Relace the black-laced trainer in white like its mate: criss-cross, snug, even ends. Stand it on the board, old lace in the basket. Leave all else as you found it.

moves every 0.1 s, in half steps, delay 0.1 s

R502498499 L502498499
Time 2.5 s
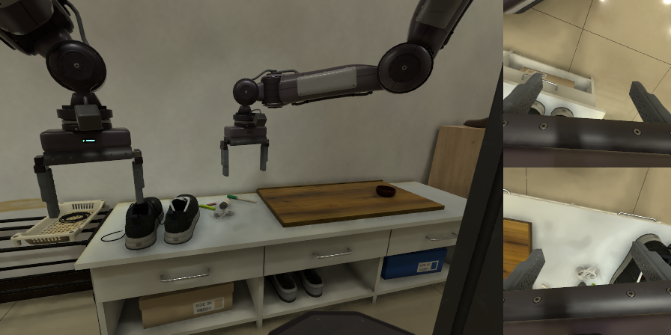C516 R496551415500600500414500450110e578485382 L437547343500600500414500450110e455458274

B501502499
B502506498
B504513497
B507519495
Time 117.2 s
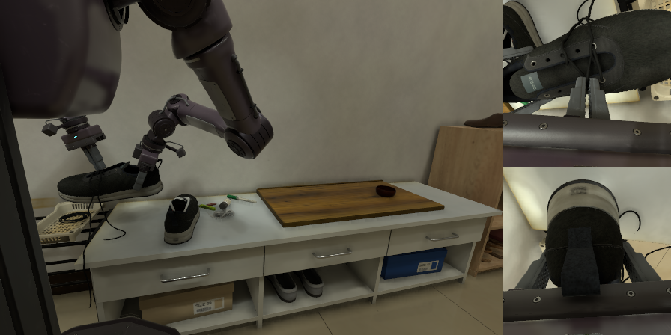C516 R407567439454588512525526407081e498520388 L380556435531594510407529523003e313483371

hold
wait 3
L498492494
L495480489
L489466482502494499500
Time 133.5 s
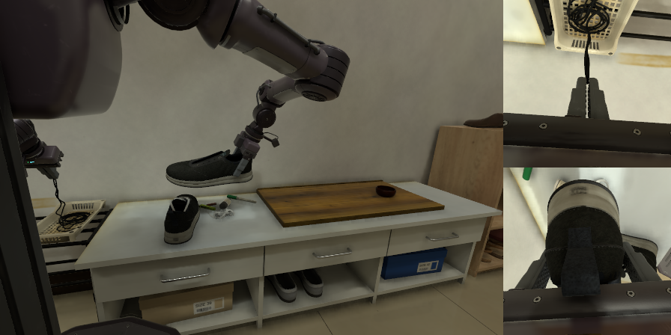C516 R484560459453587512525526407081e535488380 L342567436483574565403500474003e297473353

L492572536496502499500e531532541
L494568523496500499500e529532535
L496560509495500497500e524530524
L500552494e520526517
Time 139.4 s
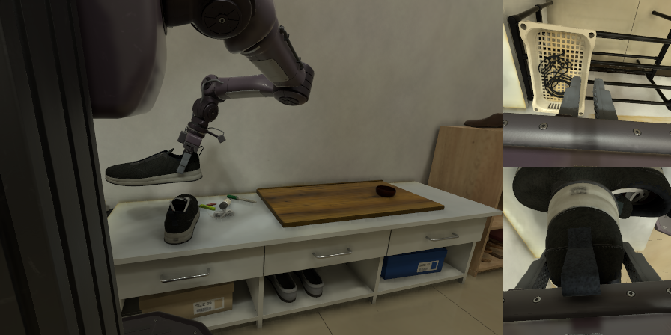C516 R444558449459591490525501403081e531490411 L335561412497599513403500475016e310464340

B502447499
B502443499
B502439499
B502436500
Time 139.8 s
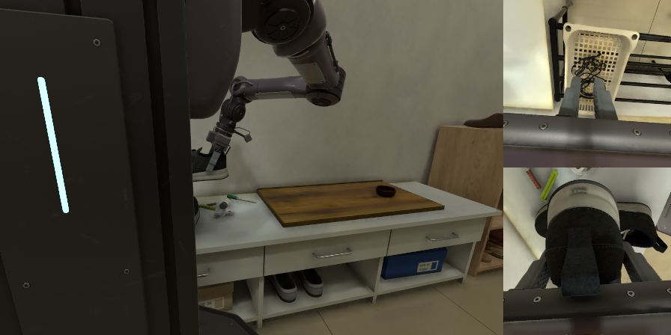C516 R468558457459591490524501403081e555490419 L359561419497599513403500476016e334464348

B503434500
B503431499
B503430499
B502429499
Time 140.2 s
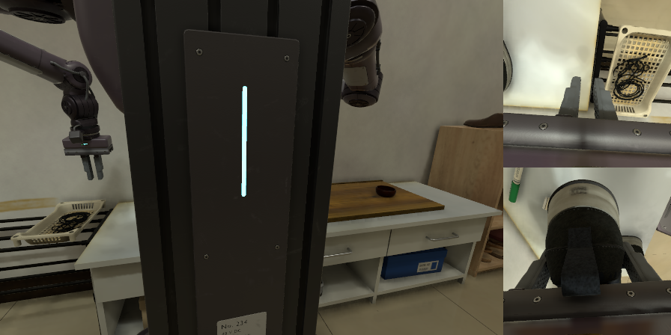C516 R498559466459591491524501403081e584490427 L388561428497599513403500476016e363464357

B502429499
B503429499
B503431500
B503432500
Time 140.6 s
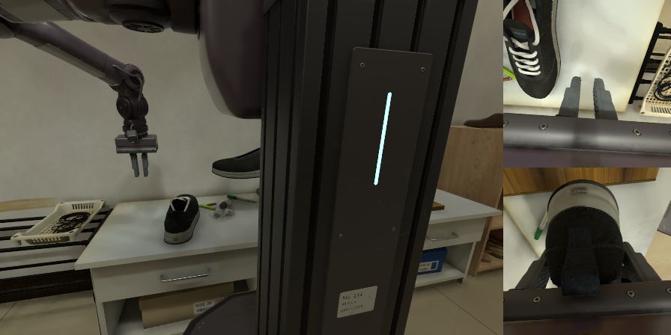C516 R528558475459591491524501403081e615490436 L419561438497599513403500476016e394464366

B502434499
B502437499
B502441499
R499496498500500500500 B502444500
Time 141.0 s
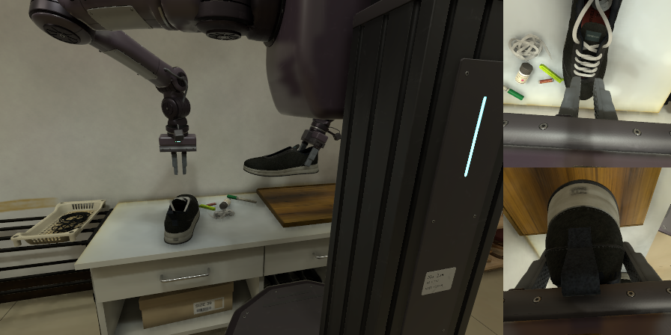C516 R556558483459591491524501403081e642490444 L447561446497599513403500476016e421464374

B502448500
B502453500
B502459499
B501464499
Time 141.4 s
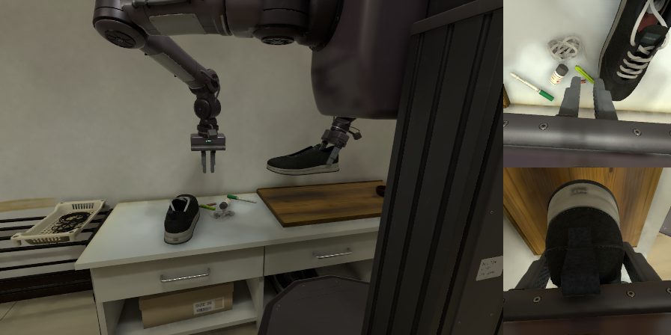C516 R576559489460591491524501403081e662490450 L467561452497599513403500476016e441464381

B501470500
B501476500
B501483500
B500489500
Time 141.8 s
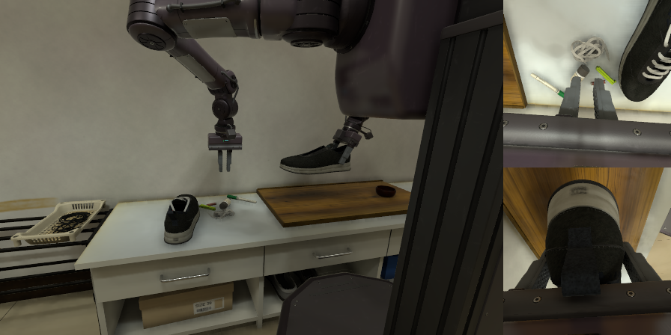C516 R587559492460591491524501403081e673490453 L478561455497599513403500476016e452464384

hold
hold
hold
hold
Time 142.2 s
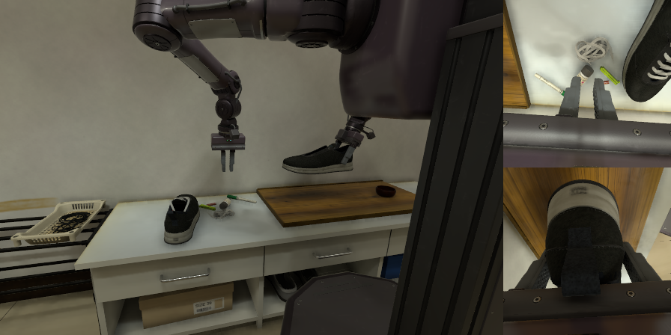C516 R588558492460591491524501403081e674490454 L478561455497599513403500476016e453464384

hold
hold
L502510501496526501500
L504520505494552502500
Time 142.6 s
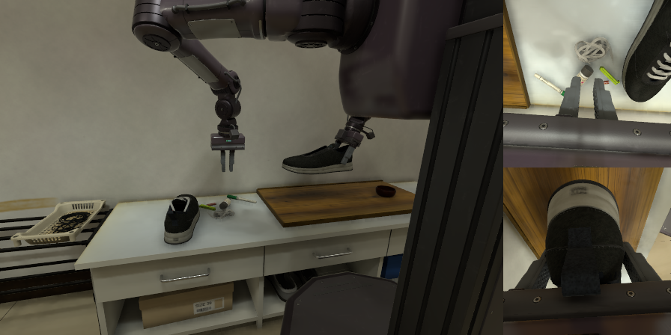C516 R588558492460591491524501403081e674490454 L479562456497599512401499484016e453464385

L506524507492562502500
L506524507492562502500
L504524507492562502500e512496542
L504524507493562504500e516496541
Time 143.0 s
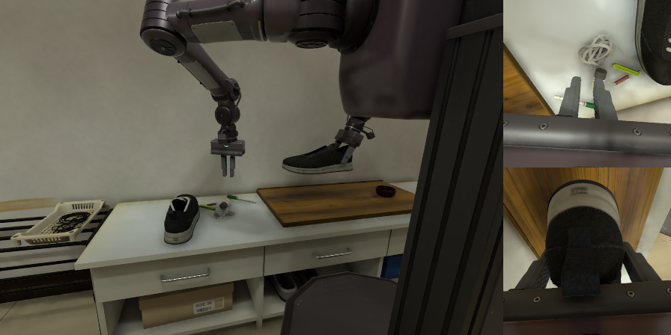C516 R588558492460591491524501403081e674490454 L480568457501600506405499531016e455464392

L504522507493562504500
L504524505492562502500
L504524507494562502500
L504528507496562501500
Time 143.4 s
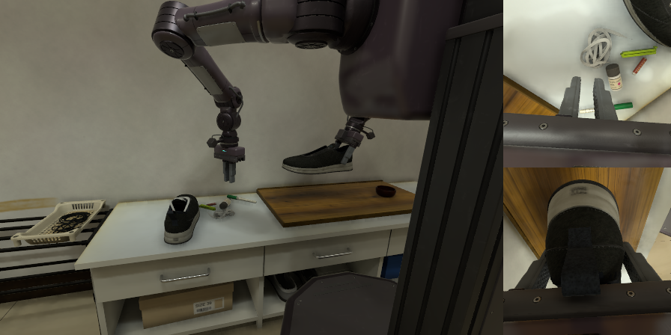C516 R588558492460591491524501403081e674490454 L480574459500600501430500572016e458465399

L504530507499562502500
L504532507501562502500e517502528
L505534509502562499500e518502532
L503534510500562500497e517514530
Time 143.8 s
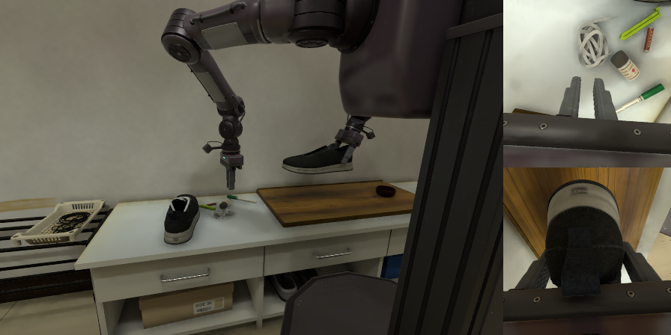C516 R588558492460591491524501403081e674490454 L481581461500600500471500596016e462466406

L503532510500562500497e515522523
L505532509500562500500e513528515
L504532507502562499500e517520522
L504532505500558500500e516522518
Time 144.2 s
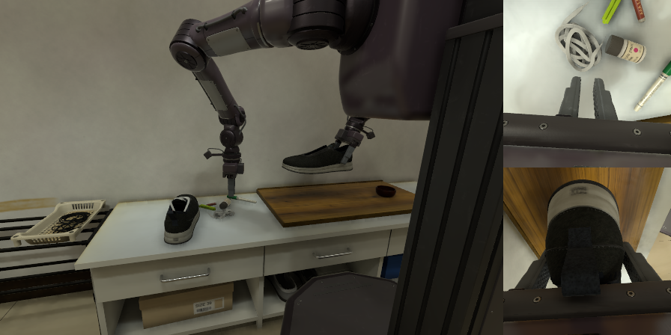C516 R588558492460591491524501403081e674490454 L482589463500600500519500598013e465470410

L502518506500536500500
hold
hold
hold
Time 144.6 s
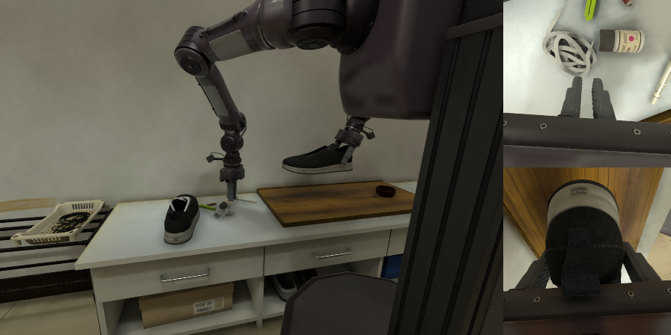C516 R588558492460591491524501403081e674490454 L482592464500600499534501594013e466472411

hold
hold
L490516503502490501503
L481532506502480501497
L480536504500482500500
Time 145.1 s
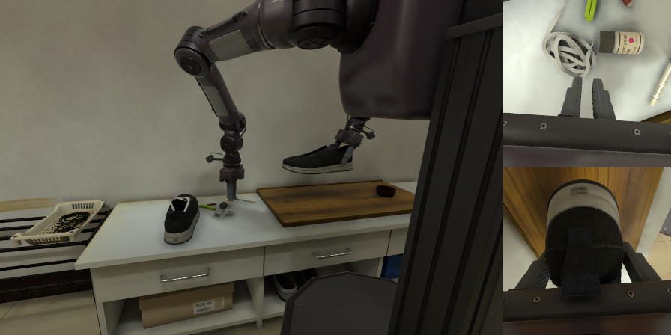C516 R588558492460591491524501403081e674490454 L481594465499600500529500596013e466475411

L485532505500486500500
L492526502500492500500
L498518499
L499508498
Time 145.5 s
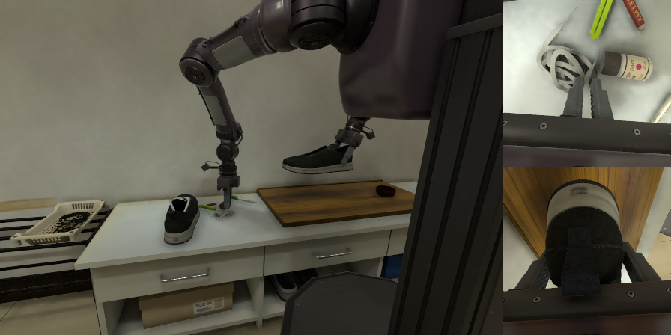C516 R588558492460591491524501403081e674490454 L478601466500600500520500598009e468479413

hold
hold
L502498499500500500491
hold
hold
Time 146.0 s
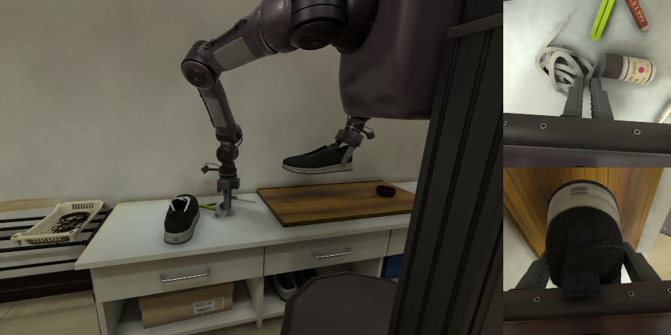C516 R588558492460591491524501403081e674490454 L478602466500600500521500598009e469480413

L499498498
hold
hold
hold
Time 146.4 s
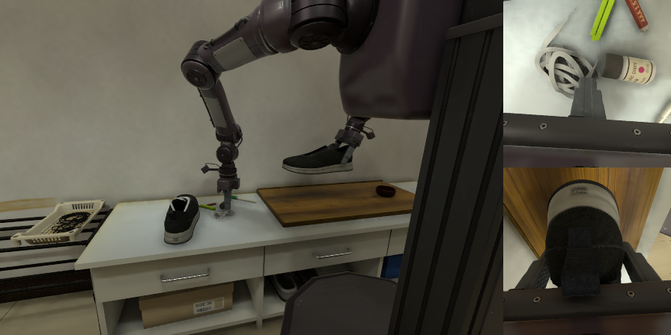C516 R588558492460591491524501403081e674490454 L478602466500600500521500598000e469480413

hold
L499498498500500500510
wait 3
L502498499
hold
hold
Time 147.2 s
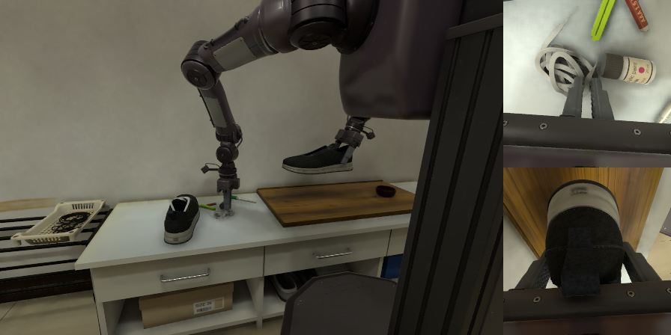C516 R588558492460591491524501403081e674490454 L478602466500600500521500598010e469480413

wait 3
L499500498
L499502498
L500504500502500499490
hold
hold
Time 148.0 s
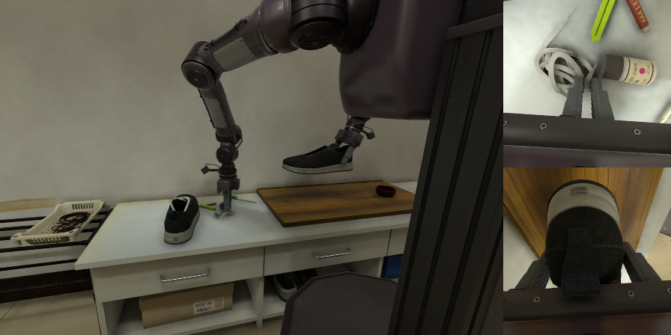C516 R588558492460591491524501403081e674490454 L478603466500600500521500598010e469480413

L501498498
hold
hold
hold
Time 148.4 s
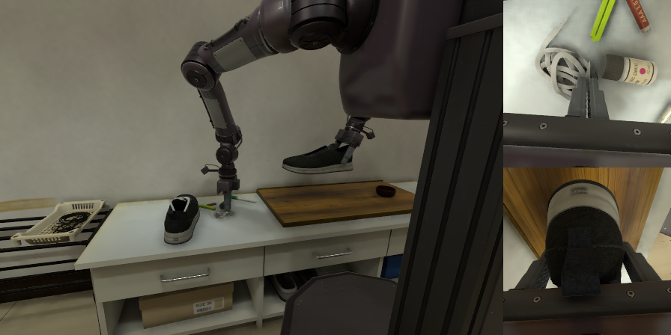C516 R588558492460591491524501403081e674490454 L478603466500600500521500598002e469480413

hold
L499476498
L501452498
L503442495500506500500
L504440486498516501500
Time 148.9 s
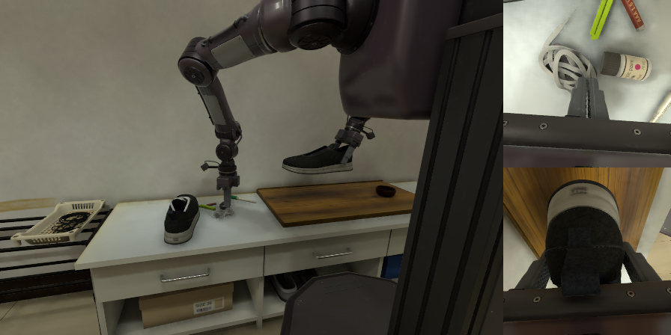C516 R588558492460591491524501403081e674490454 L478597466500600501521499598002e466475410

L505432476498536501500
L508426464500554500500
L511424459500560500500e472462454
L512424457500562500500e472476448
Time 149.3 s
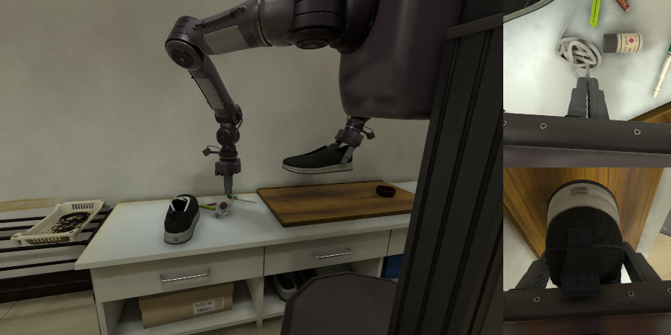C516 R588558492460591491524501403081e674490454 L479581460500600500550500586002e459466401

L511424459498562501500e475476451
L510430462498558501500e484474459
L506456477500536500500e494482481
hold
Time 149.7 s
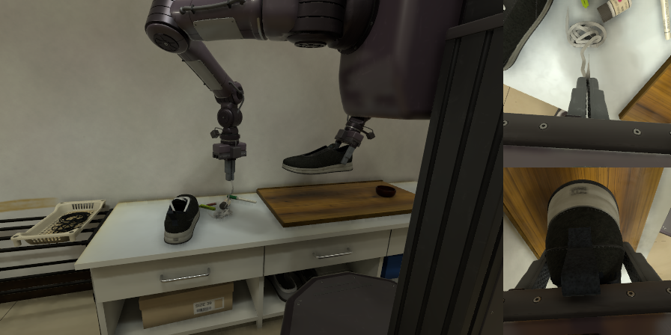C516 R588559492460591491524501403081e674490454 L482566451500600501582500557002e455461391

hold
hold
L501498498500500500500
hold
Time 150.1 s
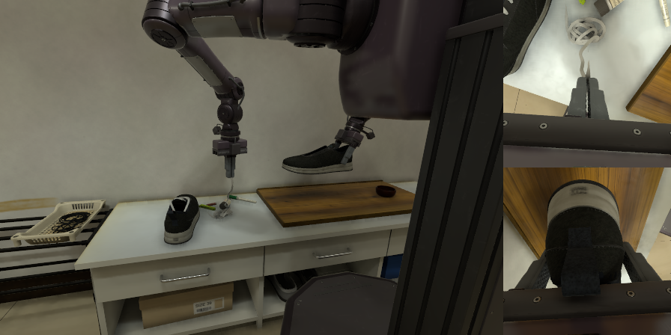C516 R588558492460591491524501403081e674490454 L482566451500600500584500555002e455460392

hold
hold
hold
hold
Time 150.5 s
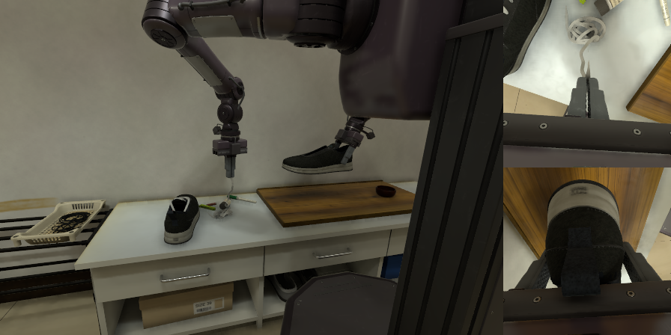C516 R588558492460591491524501403081e674490454 L482566451500600500584500555002e455460392

hold
hold
hold
hold
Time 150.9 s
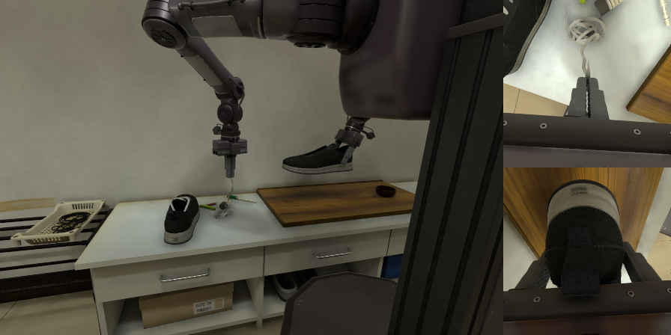C516 R588558492460591491524501403081e674490454 L482566451500600500584500555002e455460392

hold
hold
hold
hold
hold
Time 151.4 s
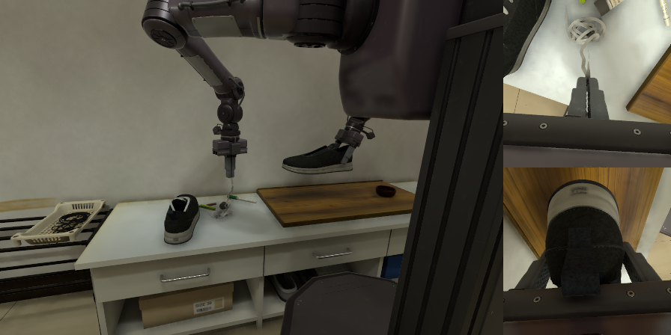C516 R588558492460591491524501403081e674490454 L482566451500600500584500555002e455460392

hold
hold
hold
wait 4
B499495500
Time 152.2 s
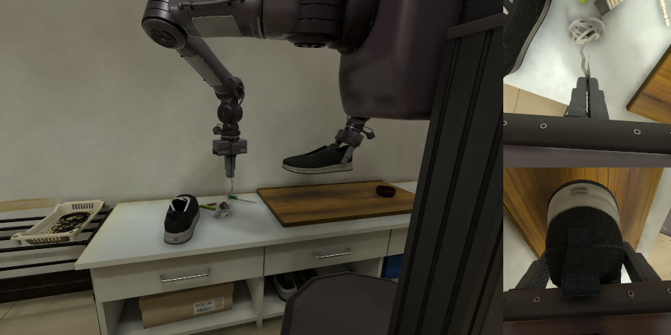C516 R588558492460591491524501403081e674490454 L482566451500600500584500555002e455460392

B498484500
B498470501
B497458501
B495449500
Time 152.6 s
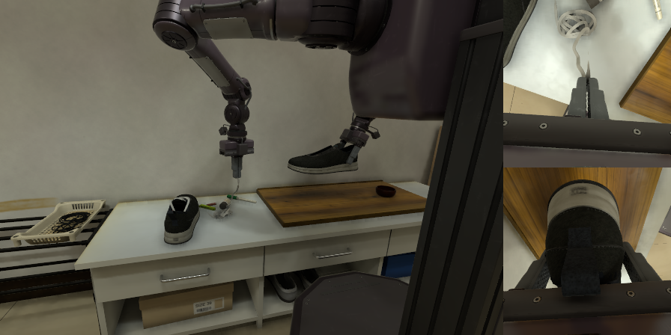C516 R599558494460591491524501403081e686490456 L493566453500600500583500555002e467460393

B494443500
B495440501
B495439501
B495440501
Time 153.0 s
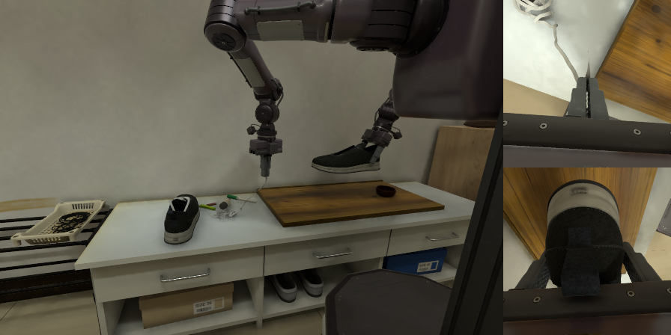C516 R625558498460591491524501403081e711490460 L519565457500600500583500555002e493460397

B495444501
B495451501
B496460500
B497470500
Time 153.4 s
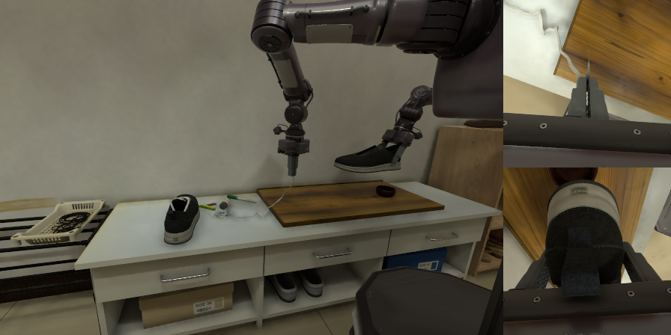C516 R648559502459591491524501403081e733490464 L541565460499600500583501555002e515460401

B499482500
hold
hold
hold
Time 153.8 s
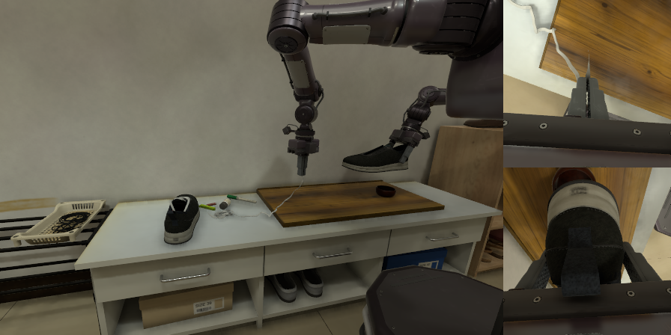C516 R652559503460591490524501403081e738490465 L545566461500600500583500555002e519460402

hold
hold
hold
hold
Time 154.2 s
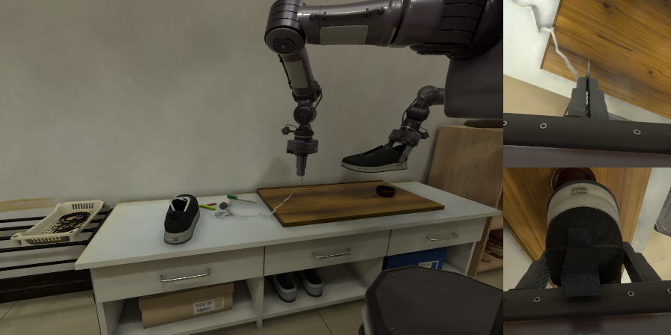C516 R651558503460591491524501403081e738490465 L545565461500600500583500555002e519460402

hold
hold
R472518489 L520498463500510500500
R444540479 L539500426500518500500
R432548474 L542506417500522500500
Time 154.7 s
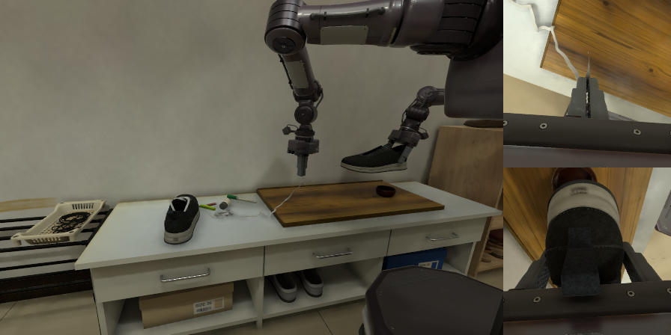C516 R647562501460591490524500403081e734493466 L548566456500600500586500551002e518461396

R434546475 L540516422502522499500
R435546477 L536534431509518504500e492526452
R435548477499498504500 L533548440516516506500e492530452
R437546479 L530558447521514506500e496534451
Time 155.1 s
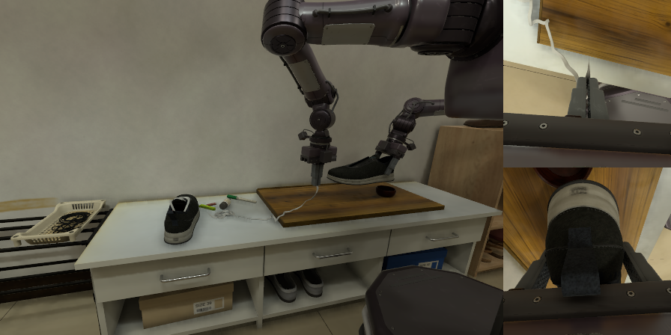C516 R633573496460591490524500403081e723500467 L557571439498600505593500537002e516466386

R444546479 L530566452523514506500e499534452
R463540486 L525568457523514506500e502532458
R481534493 L521566467521512506500e504534470
R493530498 L511562488514508504500
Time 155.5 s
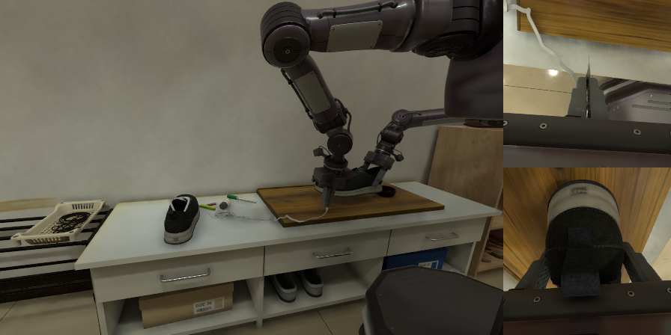C516 R622583493459591490525501403081e714505467 L562586430495598521596499527002e516473377

R499530498 L500556513
R500532500 L494548529
R502530499 L492540538500500500500
R502514499 L488522545
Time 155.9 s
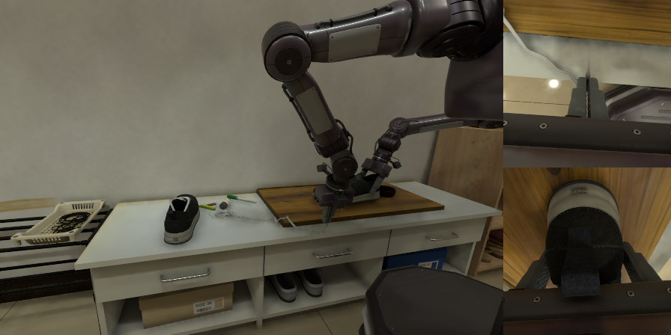C516 R621591493459591490525500403081e712507466 L562598433494597525597499525002e517479385

L488506551
R501498498 L489498553
L487498550
L492498529
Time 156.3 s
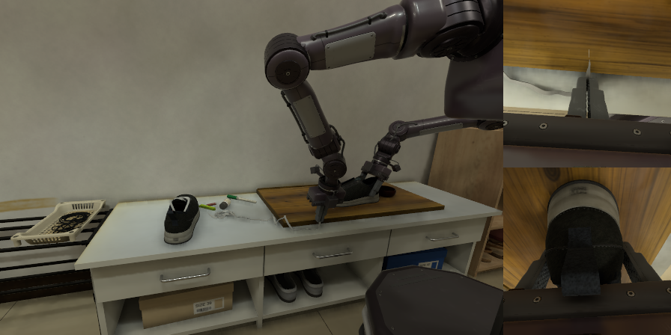C516 R621593493459591490525501403081e712507466 L559600444494597525597499525002e519481392

hold
hold
hold
R499500498502500499525 L500500500501500502511
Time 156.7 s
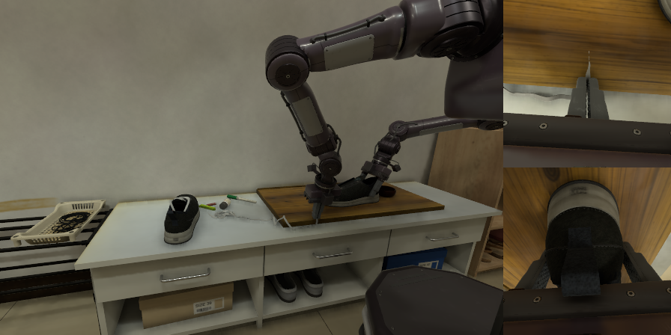C516 R621593493459591490525501403081e712508466 L559600447494597525597500525002e519481392

hold
hold
L501498498
hold
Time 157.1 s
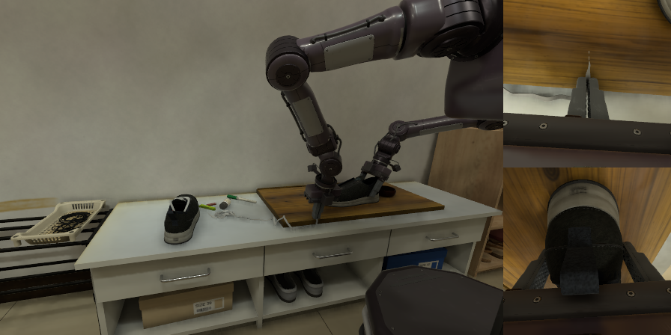C516 R621593493459591490525501403100e712508466 L559600447493597525597500525013e519481393

R502498499
R506492500 L502494499
R520460505 L501474496502500501500
R534426509 L502454491509500502500
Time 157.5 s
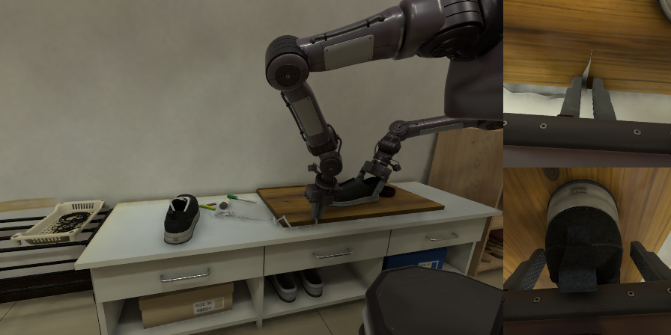C516 R623589493459591491525501403106e715506466 L558598446493596526597500525013e518480391

R540412507 L508456483522500504503
R535416506500498500497 L510470478534500509504
R521438502502492499500 L509476474536500510500
R508462500504486499500 L507478475534500509500e502512451
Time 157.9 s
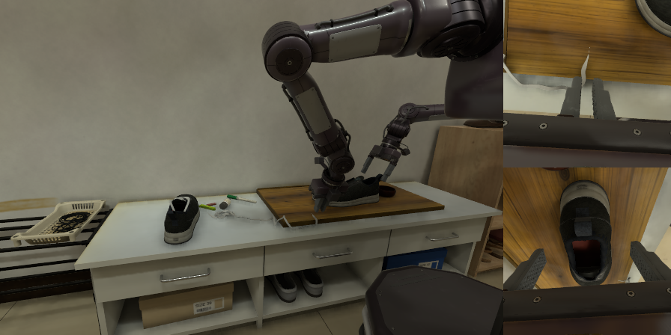C516 R630572495459591491527502404106e723500467 L560590442488588546597500525017e516477378

R501478498506478500500 L503482480525500507500e505516467
R501486498511472501500 L499490488514500504500
R501492496512468499492
R501494496512466499500
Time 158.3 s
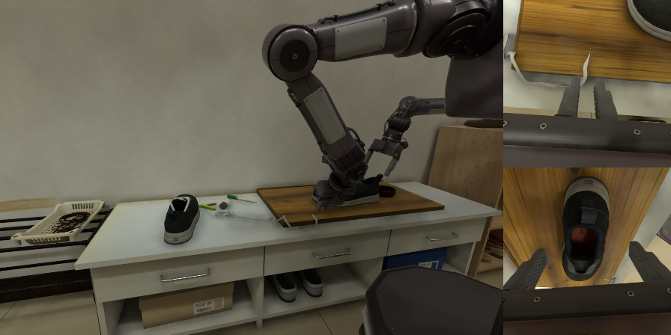C516 R630569494462592489546509412095e722497469 L560588440486582556597500525017e517479374

R499492498511466501496
R499492496511468501500
R499490496513468500496
R499492496512466499500
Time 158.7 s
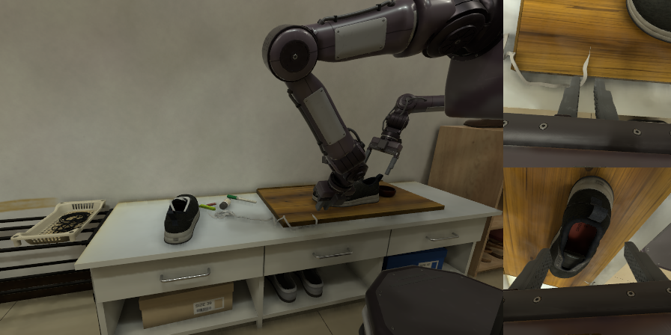C516 R629567493465593488567516427087e720495471 L560588440486582556597500525017e517479374

R499492496512466499496
R497492497513468500500
R497492497513468500496
R497492497513468500500
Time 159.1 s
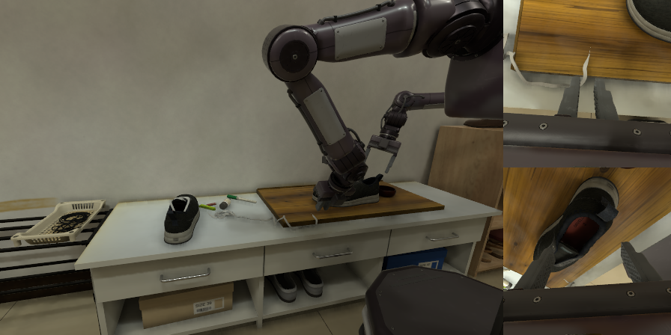C516 R628566493468594488583522449079e718492473 L560588440486582556597500525017e517479374

R497492497512468499496e489480512
R497492497512466499500e488484510
R497494497513466500496e490488507
R499496496511468501500
